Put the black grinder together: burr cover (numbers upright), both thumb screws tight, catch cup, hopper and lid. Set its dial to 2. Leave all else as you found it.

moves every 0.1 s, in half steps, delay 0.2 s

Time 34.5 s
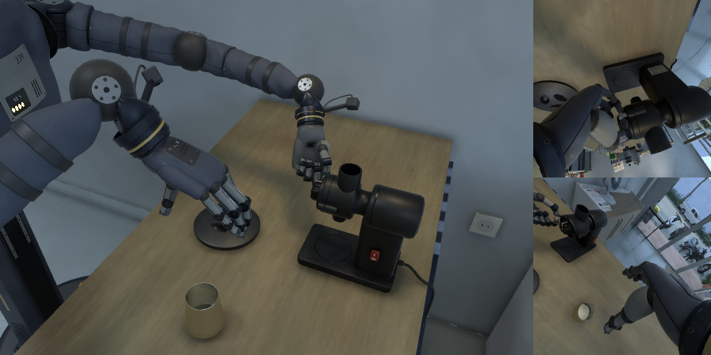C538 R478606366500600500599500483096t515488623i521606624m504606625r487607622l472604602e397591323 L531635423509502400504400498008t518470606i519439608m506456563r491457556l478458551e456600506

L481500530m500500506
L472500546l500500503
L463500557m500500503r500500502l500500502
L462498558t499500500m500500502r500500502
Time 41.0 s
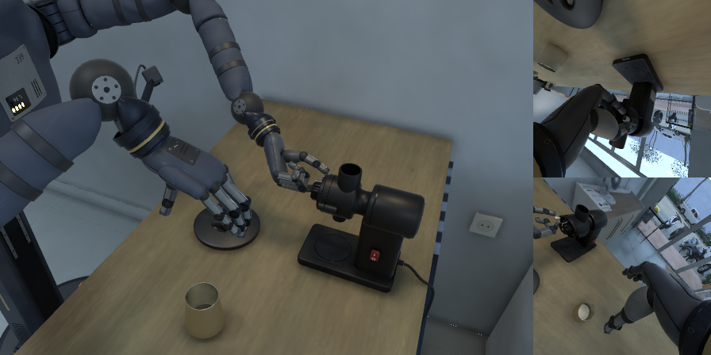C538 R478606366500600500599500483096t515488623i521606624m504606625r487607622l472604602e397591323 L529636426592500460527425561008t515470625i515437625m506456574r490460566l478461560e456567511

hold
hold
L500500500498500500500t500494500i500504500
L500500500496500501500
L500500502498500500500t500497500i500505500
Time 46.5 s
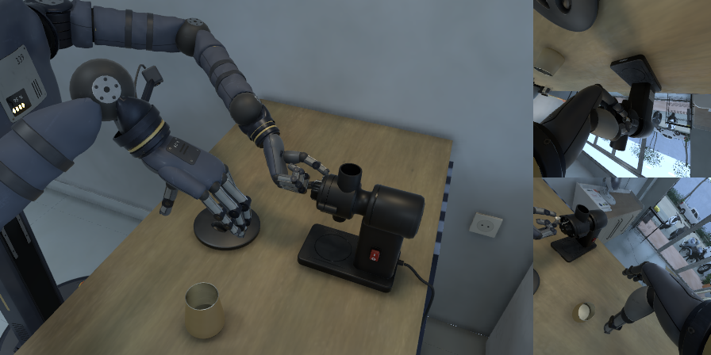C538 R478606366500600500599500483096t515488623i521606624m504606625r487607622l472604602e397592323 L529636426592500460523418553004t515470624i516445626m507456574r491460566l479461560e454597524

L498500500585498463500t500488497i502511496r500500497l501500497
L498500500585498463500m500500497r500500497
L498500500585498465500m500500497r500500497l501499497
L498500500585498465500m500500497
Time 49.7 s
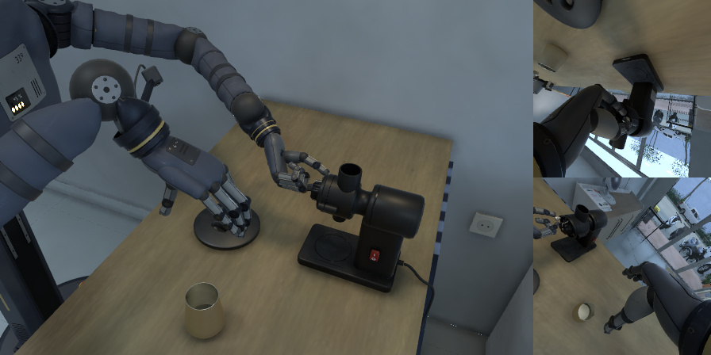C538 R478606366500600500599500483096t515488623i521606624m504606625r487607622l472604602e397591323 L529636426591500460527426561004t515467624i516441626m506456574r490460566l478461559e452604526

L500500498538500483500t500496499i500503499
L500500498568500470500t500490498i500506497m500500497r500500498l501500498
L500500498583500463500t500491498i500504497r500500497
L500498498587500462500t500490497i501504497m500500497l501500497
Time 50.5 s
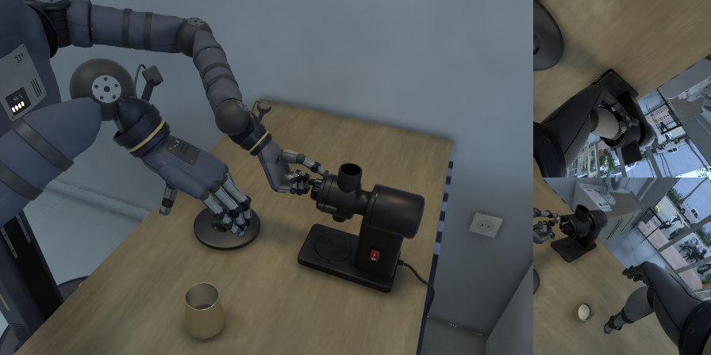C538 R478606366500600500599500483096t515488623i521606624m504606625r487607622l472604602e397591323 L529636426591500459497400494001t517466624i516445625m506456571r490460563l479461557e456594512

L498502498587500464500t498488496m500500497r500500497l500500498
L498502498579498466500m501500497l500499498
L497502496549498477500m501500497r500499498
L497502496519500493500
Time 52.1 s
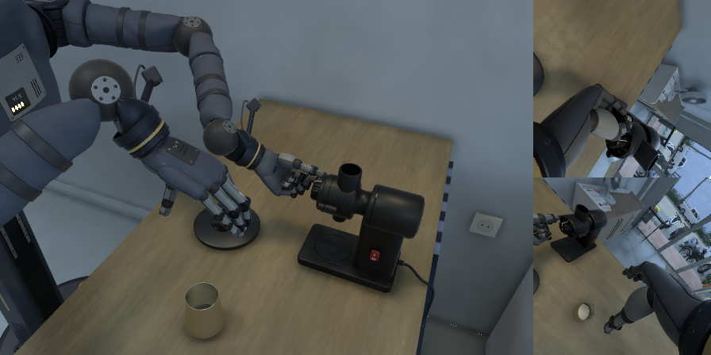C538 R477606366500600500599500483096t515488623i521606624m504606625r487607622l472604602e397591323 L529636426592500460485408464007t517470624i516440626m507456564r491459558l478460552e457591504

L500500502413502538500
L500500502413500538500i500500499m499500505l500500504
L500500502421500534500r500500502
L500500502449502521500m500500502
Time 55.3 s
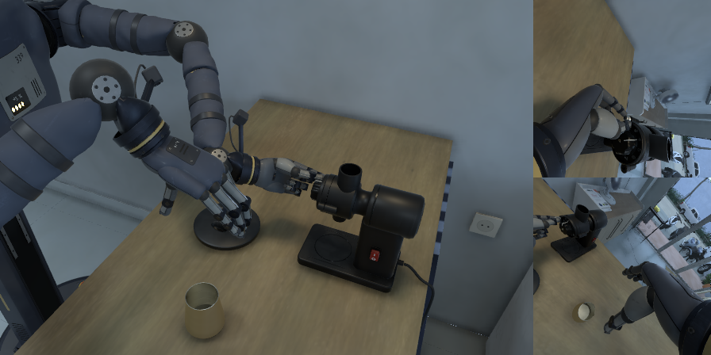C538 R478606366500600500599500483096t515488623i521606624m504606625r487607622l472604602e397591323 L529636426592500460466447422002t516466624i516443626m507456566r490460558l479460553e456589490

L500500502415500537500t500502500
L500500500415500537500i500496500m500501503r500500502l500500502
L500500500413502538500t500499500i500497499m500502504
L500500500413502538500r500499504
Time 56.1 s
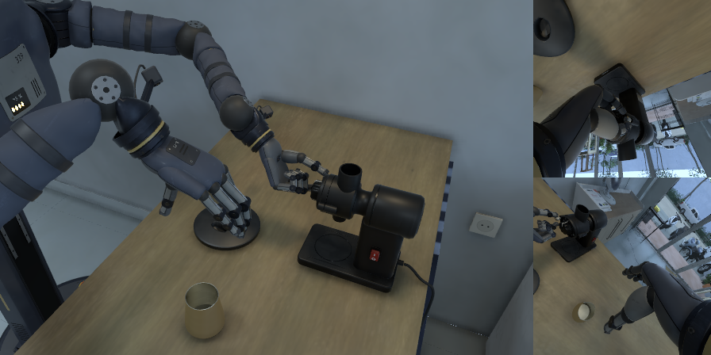C538 R477606366500600500599500483096t515488623i521606624m504606625r487607622l472604602e397591323 L529636426592501460513405528007t515470625i516437625m507458571r491460563l478460556e454599519

L500500502481500505500m500499501l501501502
Lm500499501
Lm500499502
Ll500500501
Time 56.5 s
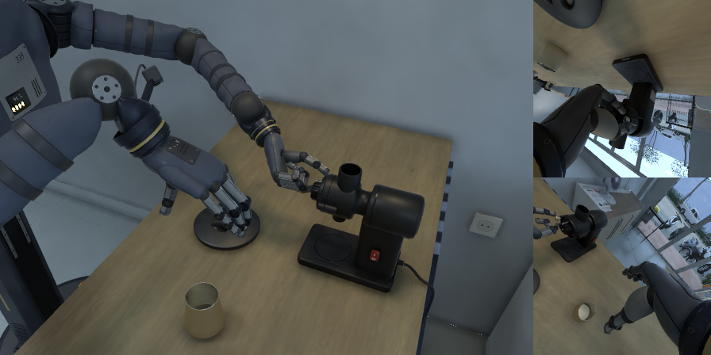C538 R478606366500600500599500483096t515488623i521606624m504606625r487607622l472604602e397591323 L529636426592500460527426562007t515469624i516437625m506457573r491460566l478460558e451605526

hold
L500500500t500495500i500504500
L500498498498500502500
Lt500495500i500504500
L498500498500500500500t500500499i500504500
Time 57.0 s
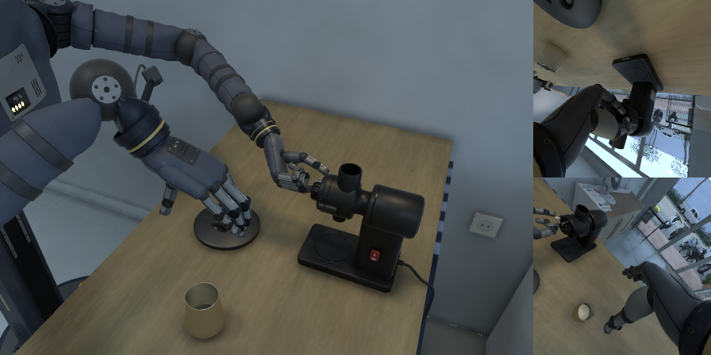C538 R478606366500600500599500483096t515488623i521606624m504606625r487607622l472604602e397591323 L529636426592500460526426562006t515468625i516438625m506456574r491460566l479461560e451606526

L498502498523502490500t500501499i500504500
L500502498555502476500i501504500
L500500498577500466500i501505500
L500500498585498463500i501505500
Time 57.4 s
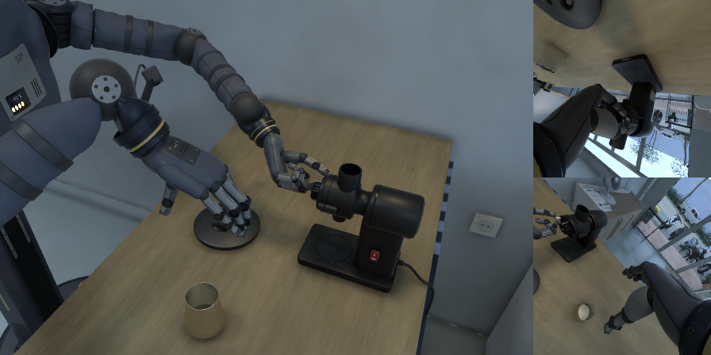C538 R478606366500600500599500483096t515488623i521606624m504606625r487607622l472604602e397591323 L529636426592500460525422557003t515468625i516443625m506456574r491460566l479461560e452604525

L500498500585498463500i500503500
L500498502585500463500t500493499i500504498m500500499r500500499l500500499
L500498502587500462500t500489497i501509496m500500497r500500497l500500497
L502498502587498462500t501488497i502511495l501500497
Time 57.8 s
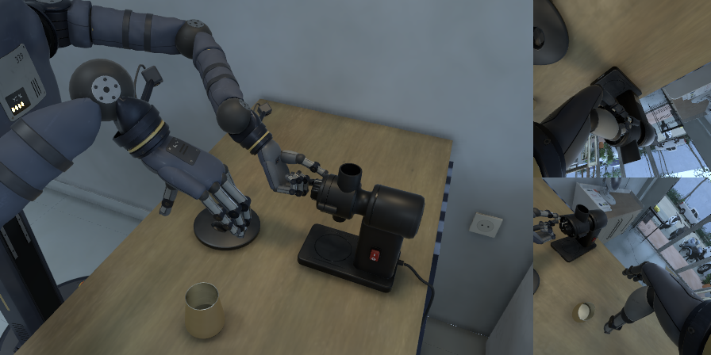C538 R477606366500600500599500483096t515488623i521606624m504606625r487607622l472604602e397591323 L529636426591500460501400502003t515469624i516446626m506456574r491460566l479461560e456595514

L500498500585498463500m500500497r500500497
L500498502585498463500t500489497i502512496m500500497r499500497l501499498e493484418
L500498500566498470500m500500497l500500498
L500496500532498484500i502513495m500500497r500500497l500500498
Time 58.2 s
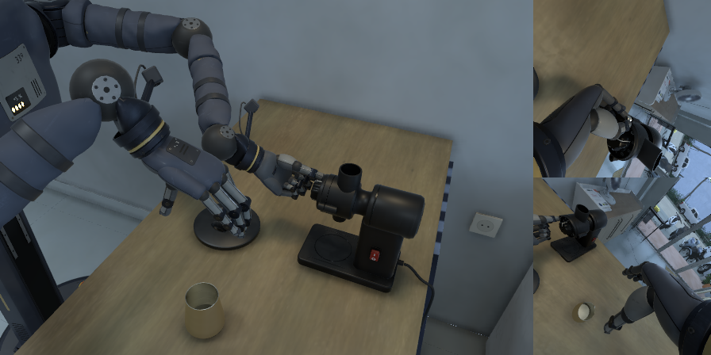C538 R478606366500600500599500483096t515488623i521606624m504606625r487607622l472604602e397591323 L529636426591500459475422442001t516466624i516445625m506456571r491460563l479461557e457590498

Li502513495m500500497l500500498
L500498500m500500497r500499497l500499498
L498498500500500500500t501494499i502510497m500500497l500499498
Lt500497499i501507498
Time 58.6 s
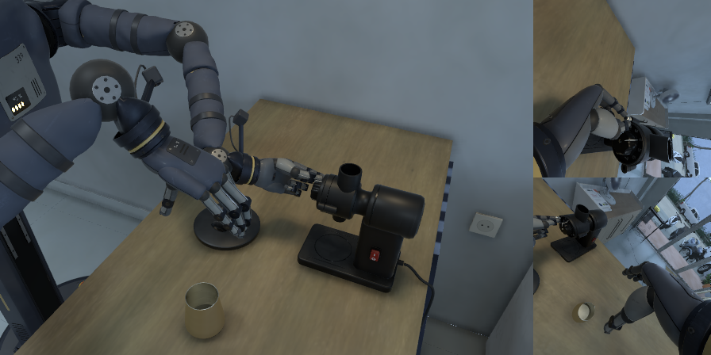C538 R478606366500600500599500483096t515488623i521606624m504606625r487607622l472604602e397591323 L529636426592500460466447422000t515466624i516445626m506456567r490460560l479460554e456589490

Lr500499500
Li501508497m500500501l500500501
Lt501496499r500499501
L500498498
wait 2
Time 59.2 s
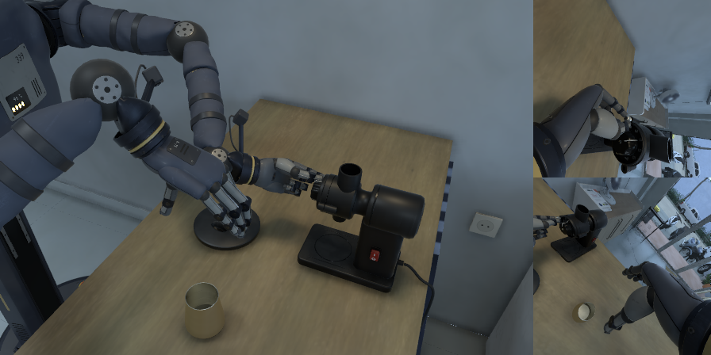C538 R478606366500600500599500483096t515488623i521606624m504606625r487607622l472604602e397591323 L529636426592500460466447422001t515467624i516445626m506456566r490458558l478459553e456589490

L500498498502500500500t500498500i500504499
L500496498498500500500t500501500i500501500
L500496500468500514500t500502500i500499500
L500498502432500530500t500503500i500498500
L500500502417500537500t500505500i500497499
L500502500415500537500t500503500
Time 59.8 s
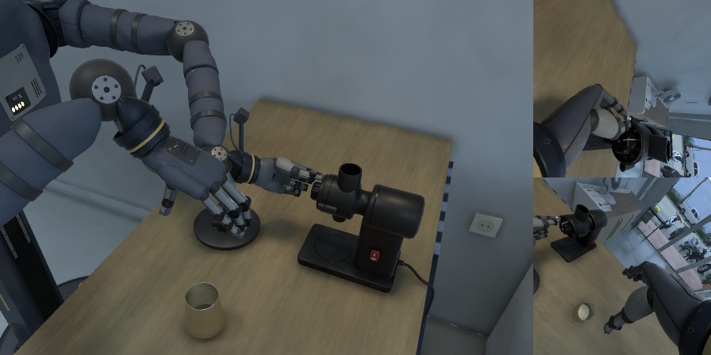C538 R478606366500600500599500483096t515488623i521606624m504606625r487607622l472604602e397591323 L529636426592500460469439428003t515467624i516442627m506456566r490458559l478459553e456589492

L498502500415500537500t500499500i499497500
L498502500413502538500t500498500i499496500m500500502r500502503l501501502
L500500500413502538500r500501505l500501504
L500502502415502537500m500500502l500501504
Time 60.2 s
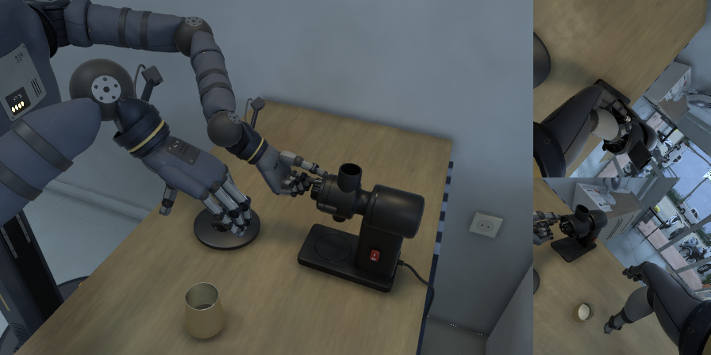C538 R478606366500600500599500483096t515488623i521606624m504606625r487607622l472604602e397591323 L529636426592500461492402480008t515471624i516440626m506456566r490458559l478459553e457592508

L498502500415502537500m500500502r500500504l500501504
L498502500419500535500m500500502l500500502
L500502502449500521500m500500502l501500501
Lm500500502r500500501l501500501
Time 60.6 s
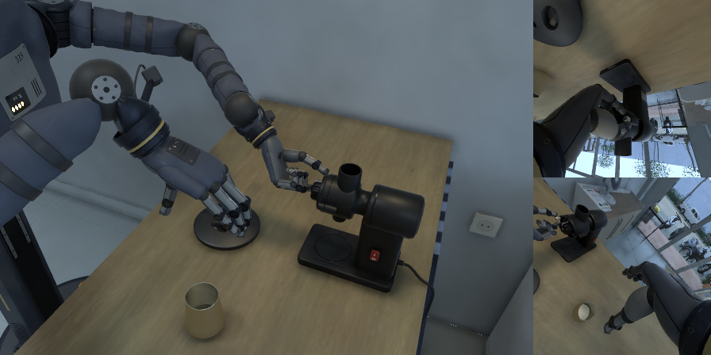C538 R478606366500600500599500483096t515488623i521606624m504606625r487607622l472604602e397591323 L529636426592501460519412543008t515469624i515437626m506456569r490459564l478461558e453601522

Lm500500502
Li500501500m500500502
L498500500500500500500m500500502
Lm500500502
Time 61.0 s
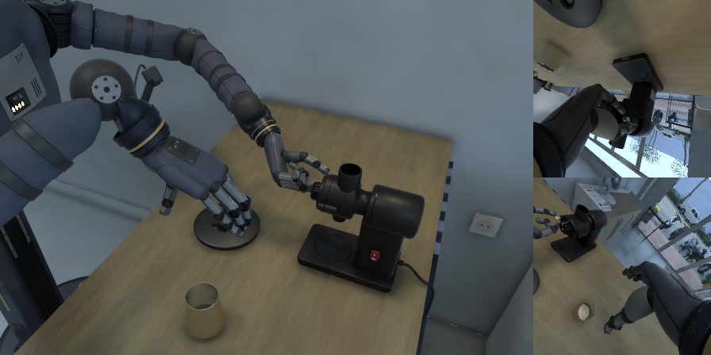C538 R478606366500600500599500483096t515488623i521606624m504606625r487607622l472604602e397591323 L529636426592500460527426561008t515469624i515437626m506456571r490459566l479461560e451605526

L500500500498500500500t500495500i501506500m500500502
L500500498
Li501506500
Lt500501500i500506500
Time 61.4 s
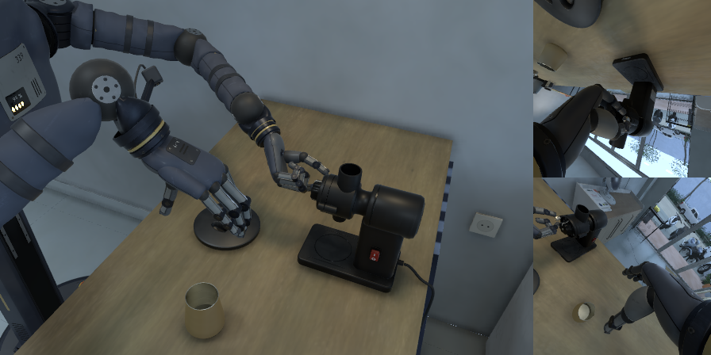C538 R478606366500600500599500483096t515488623i521606624m504606625r487607622l472604602e397591323 L529636426592500460527426562004t515467624i516440626m507456574r490459566l479461560e451605526

L498500498521500492500
L500500498555500476500t501494498i501505498
L500498498577500466500t501488497i501507497m500500497r500500497l500500498
L500498500585500463500t501484495i502510495
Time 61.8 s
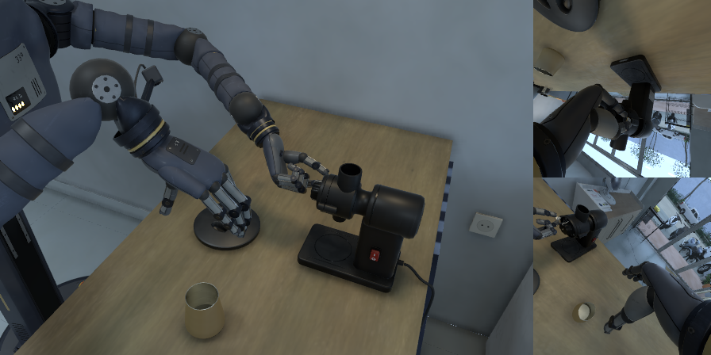C538 R478606366500600500599500483096t515488623i521606624m504606625r487607622l472604602e397591323 L529636426592500460523418553003t515468625i516444627m507456574r490459566l479461560e452605525

L500500500587500462500t500486496m500500497r500500497l501500497
L500500500585500463500t499487496i502512496m500500497r500500497e515454426
L498500500585500463500m500500497l501500497
L498500500587498462500m500500497r500500497
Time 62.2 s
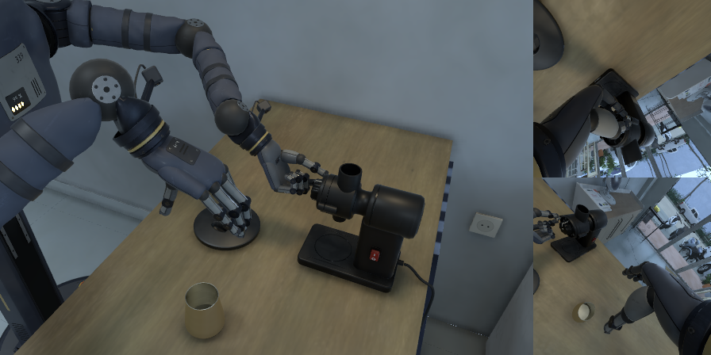C538 R478606366500600500599500483096t515488623i521606624m504606625r487607622l472604602e397591323 L529636426591500459497400494000t517465624i516444625m507456571r490460563l479461557e456595514

L500502498587498462500
L500500498585498463500t498488496m500500497r500500497l500500498
L498500498566498472500
L498500498532498486500
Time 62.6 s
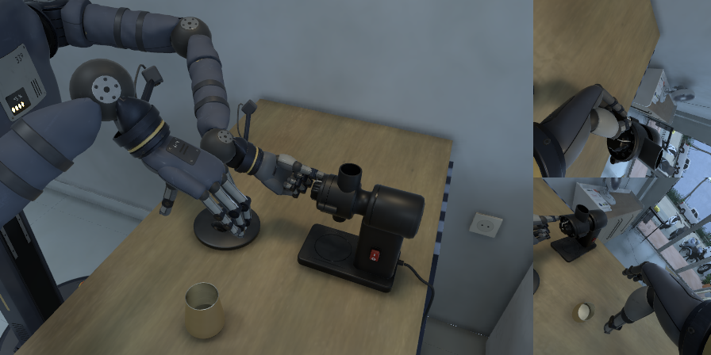C538 R477606366500600500599500483096t515488623i521606624m504606625r487607622l472604602e397591323 L529636426591500459472428436000t517465624i516444626m507456568r491460560l480461554e457589498

L498502498509500496500i502513495m500500497r499499498l500499499
hold
hold
Lt499494499i501507498m500499500
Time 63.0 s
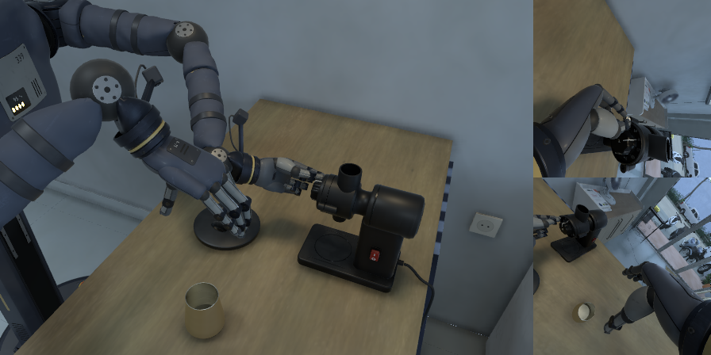C538 R478606366500600500599500483096t515488623i521606624m504606625r487607622l472604602e397591323 L529635426592500460466447422000t516465624i516444626m507456564r490459557l479460552e456589490

L500500500496500503500t499500500i500500501m500500502r500501501l500501501
L500500500468500516500t500501500i500499500
L500502500434500530500t500503499i500498499
L500502502417500535500t501504500i500497499l501500500
L500500502413500538500t500505500i499492499m500500502r500500502l501500501
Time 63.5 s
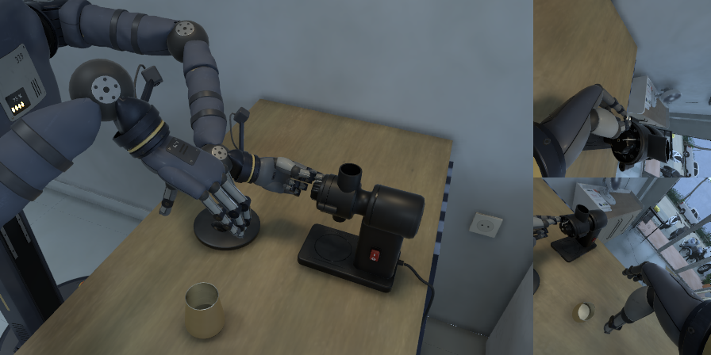C538 R477606366500600500599500483096t515488623i521606624m504606625r487607622l472604602e397591323 L529636426592500460469439428002t516466624i516441627m507456565r490460558l478461553e456589492

L500498502413500538500i499494499m500501505r500500503l501500503
L500500500413502538500t499500500i499498499m500501505r500501503e493526576
L500500500415502537500i500501500m500500505r500500502l500501503
L500500502415502537500i500501500m500501503r500500502l500500502
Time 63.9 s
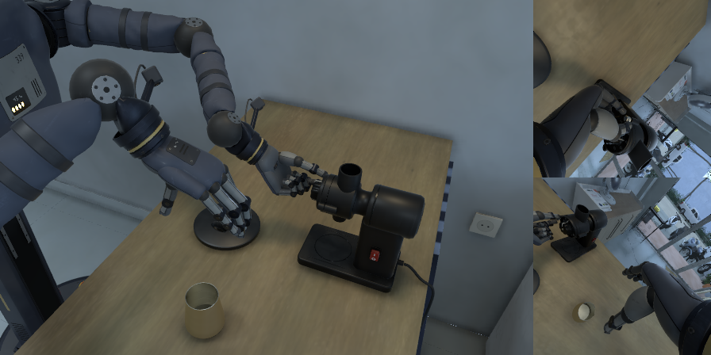C538 R478606366500600500599500483096t515488623i521606624m504606625r487607622l472604602e397591323 L529636426592500461492402480010t516471624i515436626m507456568r490460560l479461554e457593508

L498500502413500538500m499500502r500500502l500500502
L500500502419500535500m499500502r500500502
L500500502449502521500r500500502l500500502
Lr500500502
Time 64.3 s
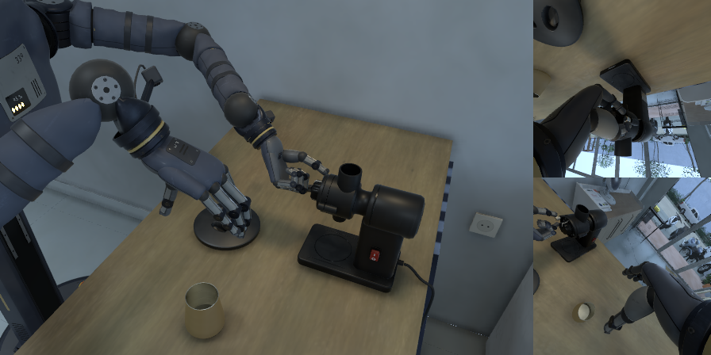C538 R478606366500600500599500483096t515488623i521606624m504606625r487607622l472604602e397591323 L529636426592501460519412543007t515469624i515437625m507457572r490461563l479461557e453601522

hold
Lr500499501
Lr500499501
hold
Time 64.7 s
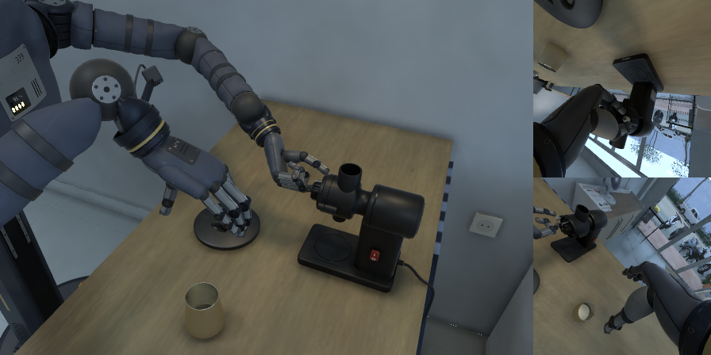C538 R478606366500600500599500483096t515488623i521606624m504606625r487607622l472604602e397591323 L529636426591500460527426561008t515469624i515437625m506457574r490461565l478461559e452604526

hold
L500502500
hold
hold
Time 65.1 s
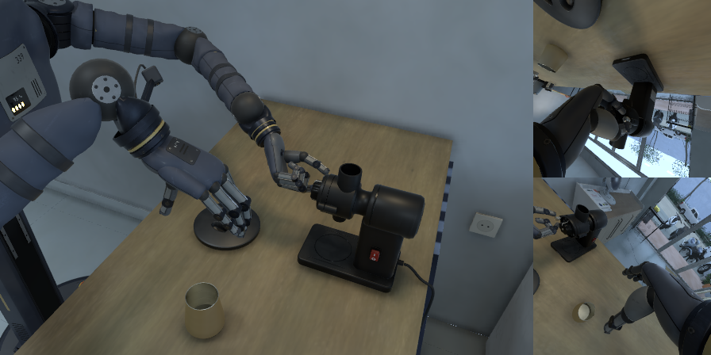C538 R478606366500600500599500483096t515488623i521606624m504606625r487607622l472604602e397591323 L529636426591500460527426561008t515469624i515437625m506457574r490460566l478461559e452604526

hold
L500498500498500500500t500496500i501504500
L500498498496500501500t500495500i501505500
Li501505500
L498500500508500497500t500501500i500505500
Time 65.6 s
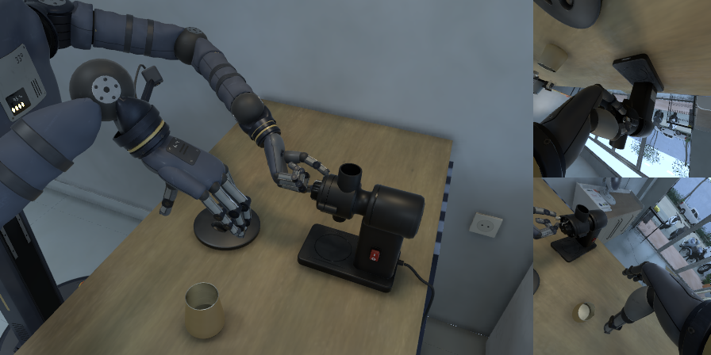C538 R478606366500600500599500483096t515488623i521606624m504606625r487607622l472604602e397591323 L529636426591500460527426562005t515468624i516439626m506457574r490460566l478461559e452604526

L498500500538500483500i500505500
L500500498570500469500i500505500
L500498498583500463500t500498500
L500498500585498463500t500492498i501505498r500500499
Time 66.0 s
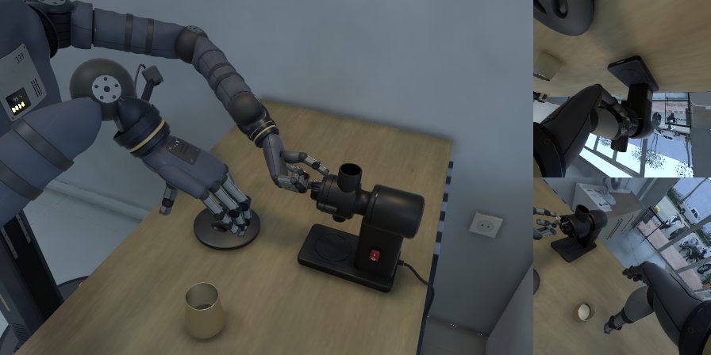C538 R478606366500600500599500483096t515488623i521606624m504606625r487607622l472604602e397591323 L529636426591500459521414547003t515469625i516444626m506457574r490460566l478461559e452603525

L500498500585498463500t500488496i501508496m500500497r500500497l501499498
L502498500587498462500t500486496i502511495
L500500500587498462500m501500497r500500497l501499497
L498500500587498462500m501500497r500500497
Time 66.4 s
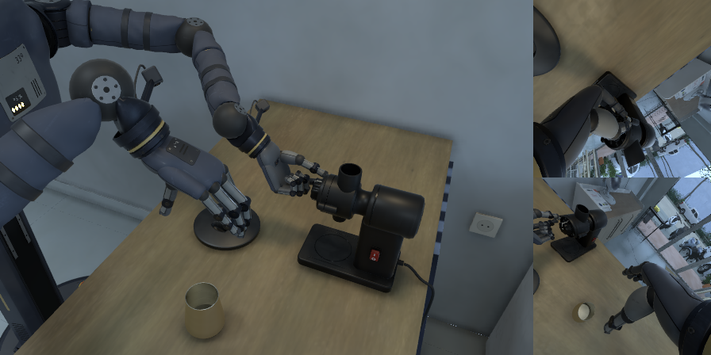C538 R478606366500600500599500483096t515488623i521606624m504606625r487607622l472604602e397591323 L529636426591500459493401486001t516467624i516445625m506457572r490460564l479461558e456594512

L500500500585500463500m500500497r500500497l500500498
L500500500579500466500m500500497r500500497l500500498
L498498500551498479500
L498500498519498493500m500500497r500499497l500499498
